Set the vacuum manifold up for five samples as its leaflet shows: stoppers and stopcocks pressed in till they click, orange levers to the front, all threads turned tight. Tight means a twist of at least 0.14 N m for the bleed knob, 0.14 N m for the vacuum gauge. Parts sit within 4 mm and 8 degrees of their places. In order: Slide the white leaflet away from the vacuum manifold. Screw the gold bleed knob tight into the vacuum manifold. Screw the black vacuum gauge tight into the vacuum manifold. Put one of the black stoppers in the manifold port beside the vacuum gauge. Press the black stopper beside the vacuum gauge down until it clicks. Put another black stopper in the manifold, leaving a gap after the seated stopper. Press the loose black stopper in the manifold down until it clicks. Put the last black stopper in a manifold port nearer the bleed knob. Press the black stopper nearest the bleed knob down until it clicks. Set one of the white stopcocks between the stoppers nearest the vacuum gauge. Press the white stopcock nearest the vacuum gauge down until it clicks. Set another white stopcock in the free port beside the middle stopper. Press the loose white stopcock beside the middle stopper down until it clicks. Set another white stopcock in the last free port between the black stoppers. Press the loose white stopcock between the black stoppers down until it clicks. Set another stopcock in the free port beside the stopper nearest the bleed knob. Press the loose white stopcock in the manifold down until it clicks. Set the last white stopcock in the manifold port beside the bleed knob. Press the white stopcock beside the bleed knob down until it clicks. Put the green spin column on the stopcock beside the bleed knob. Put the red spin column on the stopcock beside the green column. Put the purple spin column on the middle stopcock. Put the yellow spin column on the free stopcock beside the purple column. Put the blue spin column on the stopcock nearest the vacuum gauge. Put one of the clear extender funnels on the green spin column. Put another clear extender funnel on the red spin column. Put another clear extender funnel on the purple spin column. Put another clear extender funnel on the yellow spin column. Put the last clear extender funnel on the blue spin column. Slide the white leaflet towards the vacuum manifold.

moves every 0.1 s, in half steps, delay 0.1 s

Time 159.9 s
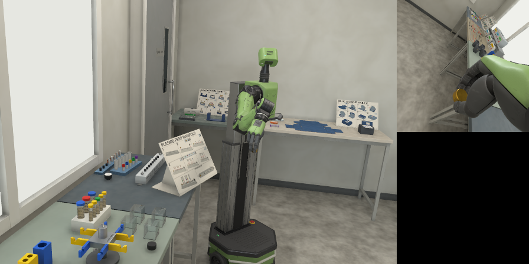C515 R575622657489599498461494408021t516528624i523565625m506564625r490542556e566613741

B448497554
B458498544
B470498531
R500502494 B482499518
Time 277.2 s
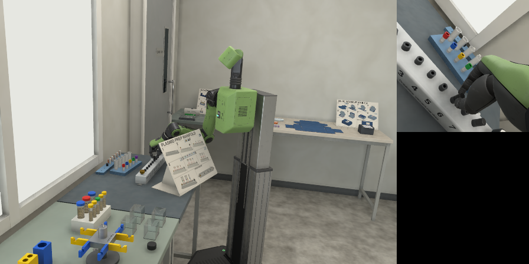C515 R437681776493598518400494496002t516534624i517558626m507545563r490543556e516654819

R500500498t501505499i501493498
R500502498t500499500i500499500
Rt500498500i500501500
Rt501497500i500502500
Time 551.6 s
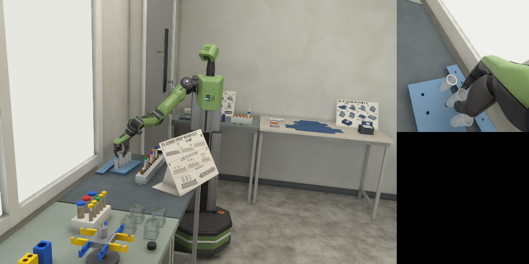C515 R388675760499600503410500456009t515530624i516563625m507544565r490541557e431633841

R564450459500474500500
R568444454500472500500
R570442453500472500500
R572444452500470500500
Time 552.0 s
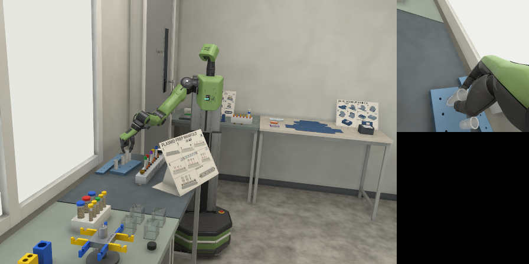C515 R402664751498600502420500440009t515530624i516563625m507545563r490542556e436632836

R573444451500470500500
R572446452500470500500
R572448452500470500500
R567458457500472500500
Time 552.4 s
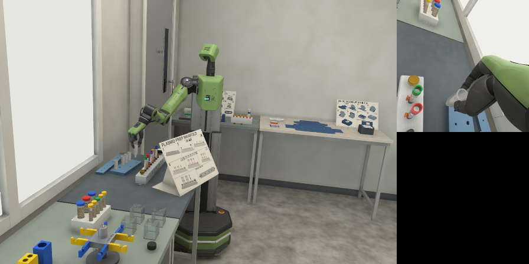C515 R417652741497600502435500424009t515530624i516563625m507545563r490542556e444627827

R559468462500476500500
R545488470499482498500
R532504479499488498500
R516508488
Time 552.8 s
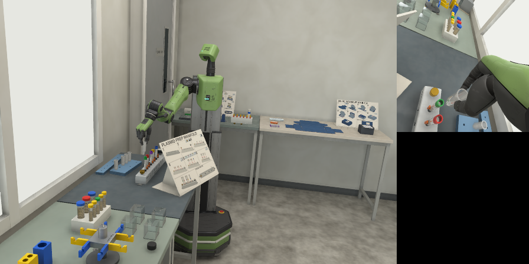C515 R428647734497600502448500414009t515530624i516563625m507545563r490542556e450624823

R506502494
hold
R501500502
hold
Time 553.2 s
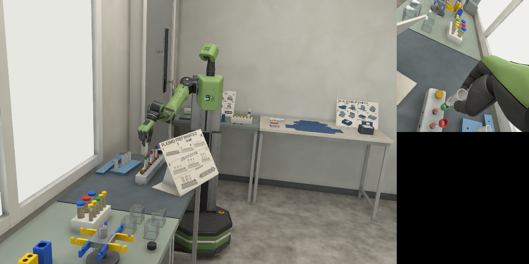C515 R429647733498600501450500414009t515530624i516563625m507545563r490542556e451624822

hold
R499500503
R501502506
R501504506
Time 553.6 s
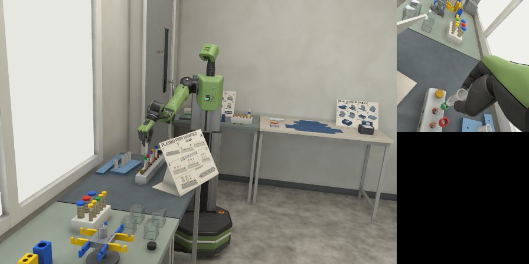C515 R429648733497600501449500414009t515530624i516563625m507545563r490542556e450625823

R501506502500500500500
R500508500
R500512500
R499514498
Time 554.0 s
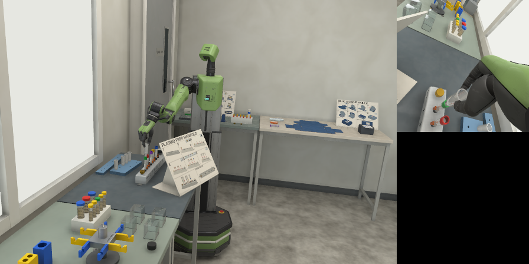C515 R429650734497600501449500414009t515530624i516563625m507545563r490542556e450626823

R496516498
R498510497
R499504498
hold
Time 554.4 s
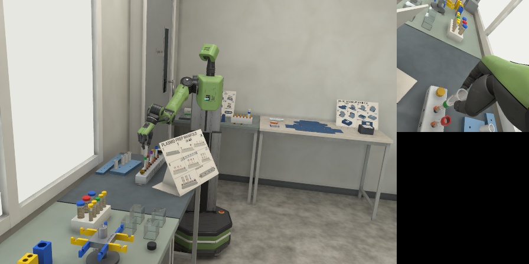C515 R429652733497600501449500414009t515530624i516563625m507545563r490542556e450626823

hold
Rt501505499i501496499
R500502500t500501500i500499500
Rt500498500i500501500
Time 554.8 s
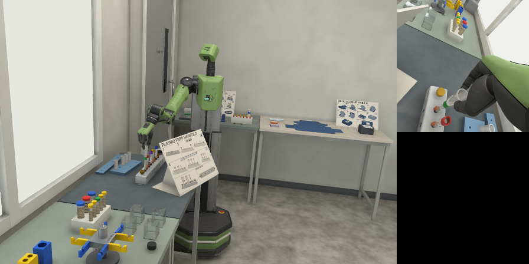C515 R429652733497600501449500414010t515529624i516564625m507545563r490542556e450626823

Rt500497500i500502500
R501492502t500496500i500504500
R497486502500502500500t500492500i500508500m500499503r500499502
R477484509500508500500t500491500i500509500m500499506r500499505
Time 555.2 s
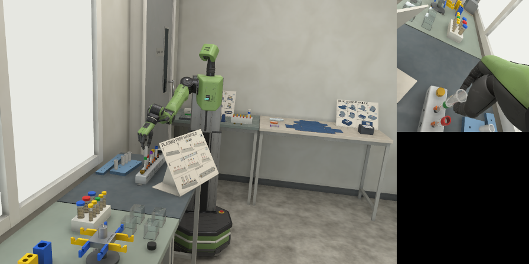C515 R429651733497600501449500414017t515524624i516569625m507544563r490542556e450626823

R455490519499518498500r500499505
R437506527498528497500i499504500m499500506r500499506
R429522529497534495500m499500506r500499505
R429532529494534494500
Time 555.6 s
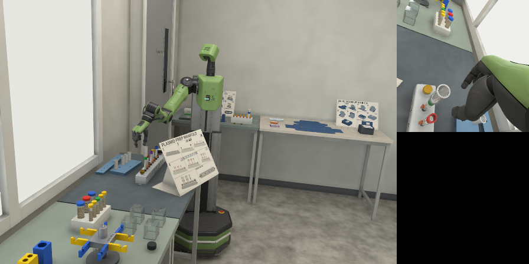C515 R417652738500600500434500425027t515518624i515576625m506543572r490540564e444626826

R433534527493536495500r500500502
R435538528493536495500
R436538530493534495500
R433540532493534495500
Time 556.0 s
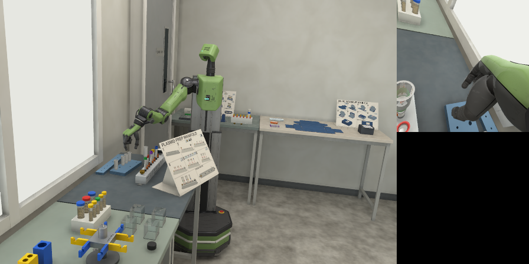C515 R403660744504600494417500445027t515517624i515576625m506543574r490540566e438628831

R430542531491534496500
R430546531491532496500
R430548531494528497500
R443544526496520498500
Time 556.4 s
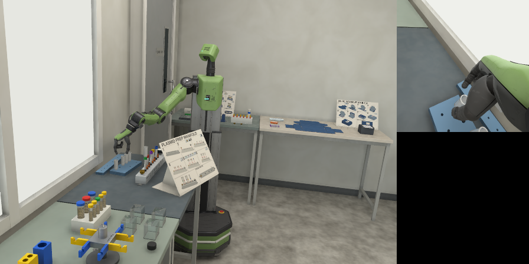C515 R388670750505599487406500466027t515517624i515576625m506543574r490540566e432628835

R462536518497510499500
R483520510498504501500
R494506506
hold
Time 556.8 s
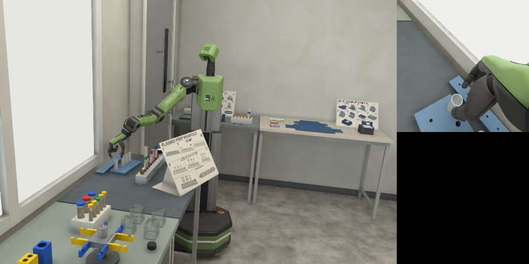C515 R382675752504599486404500471027t515517624i515576625m506543574r490540566e431628836

hold
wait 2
R502518499500498500500t500508500i500492500
R502536499500494500500t500512500i500488500
R502538499500494500500t500512500i500488500
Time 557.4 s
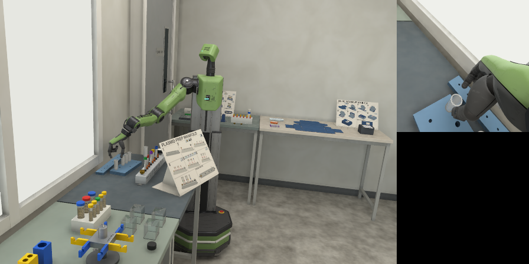C515 R382677752504599486405500469022t515521624i515573625m506543574r490540566e432628836

R502528499500496500500t500501500i500498500
R503516501t500505499i501494499m500500499r500500499
Rt501510497i502490497m500500497r500500497
Rt501512497i502488497
